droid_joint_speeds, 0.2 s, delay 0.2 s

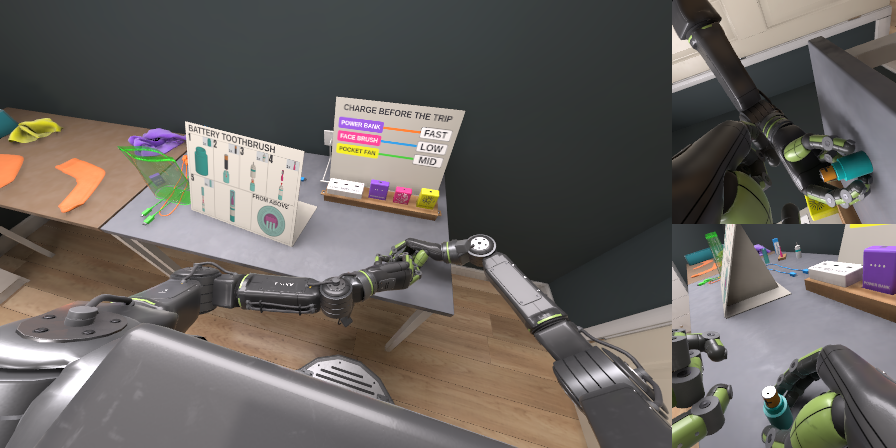R joints 37 31 -50 69 109 -62 -23, 442 -67 18, -54 55 -64, 70 71 1, 26, tips 16 24 125, 24 66 126, 7 64 125, -10 43 56, -22 42 51. L joints 30 28 -78 115 -30 -39 -5, 423 -59 93, 93 -10 -35, 7 99 -9, 25, tips 17 -19 107, 16 -75 107, 6 -43 74, -10 -40 66, -21 -39 59. Torso joints 457. Base. Camera 94 20 619, 59 17 -79, 27 -96 0

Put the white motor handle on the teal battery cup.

[0.16, 0.13, 0.07, 0.04, 0.00, -0.12, 0.08, 0.37, 0.000, 0.000, 0.000, 0.000, 0.000, 0.000, 0.001, 0.001, -0.001, 0.000, 0.004, 0.005, 0.000, 0.000, 0.007, 0.63, 0.27, 0.03, 0.16, 1.59, 0.03, 0.13, 0.75, 0.000, 0.000, 0.000, 0.000, 0.000, 0.000, 0.000, 0.000, 0.000, 0.000, 0.000, 0.000, 0.000, 0.000, 0.000, -0.001, 0.000, 0.000, 0.00]
